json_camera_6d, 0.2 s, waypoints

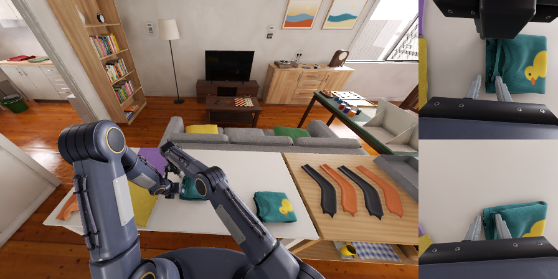R -152 216 834, 23 74 63, 97 -14 -19, 30. L -163 282 759, 24 45 86, 97 -11 -22, 30. Base. Camera 1596, 0 -75 -66
{"right": {"position": [-0.152, 0.216, 0.834], "rotation": [0.054, -0.656, 0.752, 0.972, -0.137, -0.189], "gripper": 0.030}, "left": {"position": [-0.163, 0.282, 0.759], "rotation": [0.008, -0.886, 0.464, 0.970, -0.106, -0.219], "gripper": 0.030}, "base": [0.000, 0.000, 0.000]}

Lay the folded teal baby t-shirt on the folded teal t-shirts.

{"right": {"position": [-0.152, 0.208, 0.826], "rotation": [0.045, -0.656, 0.753, 0.973, -0.143, -0.183], "gripper": 0.034}, "left": {"position": [-0.164, 0.274, 0.752], "rotation": [0.008, -0.886, 0.463, 0.970, -0.105, -0.218], "gripper": 0.034}, "base": [0.000, 0.000, 0.000]}
